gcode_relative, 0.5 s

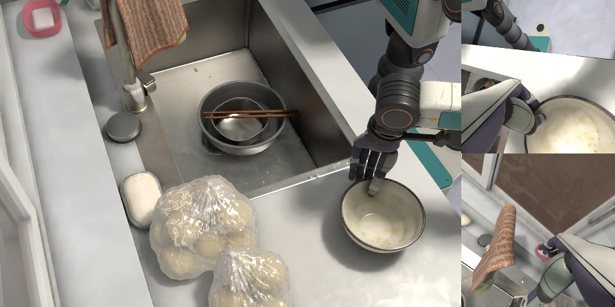R 628 -135 521, 0 0 -100, 100 0 0, 93, tips 15 -10 122, 21 103 119, 4 105 123, -13 105 119, -28 101 98. L 359 408 255, 38 44 -81, 46 67 58, 2, tips 16 -42 122, 21 -60 122, 5 -58 122, -12 -49 117, -27 -58 108. Camera 802 848 1145, -20 -56 -81, -93 35 -1

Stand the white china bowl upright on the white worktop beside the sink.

T1 G91 G1 X0.5 Y-1.4 Z0.4 A0.0 B0.0 C-0.1 S93.1
T2 G91 G1 X1.7 Y-0.8 Z0.0 A0.0 B0.0 C-0.1 S36.4
T2 M100 (thumb) 0.1 21.6 -0.2
T2 M100 (index) 0.9 -16.7 0.5
T2 M100 (middle) -1.3 -15.8 0.0
T2 M100 (ring) -0.2 -18.4 2.0
T2 M100 (little) 0.0 -15.5 0.1
